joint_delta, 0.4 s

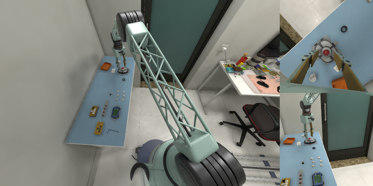R joints -28 69 55 0 56 166, 952 479 81, 0 -1 -100, -66 75 0, 70. Torso joints 228. Camera 52 214 845, 56 3 -83, 5 -100 0

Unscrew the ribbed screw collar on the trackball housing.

R501515500500483499500
